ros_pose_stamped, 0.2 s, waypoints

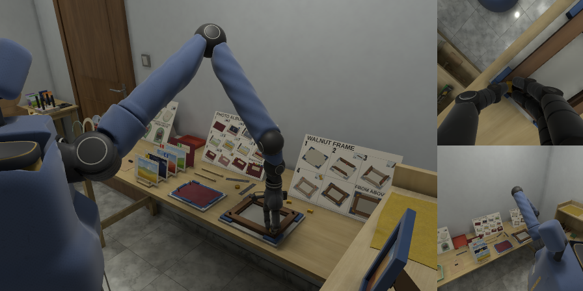R 79 -819 59, -1 0 -100, 99 -14 -1, 6, tips 0 -15 176, 15 13 178, -15 14 178. Base. Camera -906 -435 874, 90 -17 -41, -20 -98 -4
pose: {position: {x: 0.0795, y: -0.8190, z: 0.0588}, orientation: {x: -0.753, y: -0.658, z: 0.003, w: 0.002}}
gripper: {position: 0.0061}
thumb: {thumb_x: 0.0000, thumb_y: -0.0149, thumb_z: 0.1764}
index: {index_x: 0.0152, index_y: 0.0134, index_z: 0.1778}
middle: {middle_x: -0.0152, middle_y: 0.0140, middle_z: 0.1780}
base: {forward: 0.0000, left: 0.0000, turn_left: 0.000}

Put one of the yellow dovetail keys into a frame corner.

pose: {position: {x: 0.0791, y: -0.8198, z: 0.0566}, orientation: {x: -0.751, y: -0.661, z: 0.010, w: 0.002}}
gripper: {position: 0.0000}
thumb: {thumb_x: 0.0000, thumb_y: -0.0110, thumb_z: 0.1745}
index: {index_x: 0.0152, index_y: 0.0110, index_z: 0.1767}
middle: {middle_x: -0.0152, middle_y: 0.0115, middle_z: 0.1772}
base: {forward: 0.0000, left: -0.0001, turn_left: 0.000}
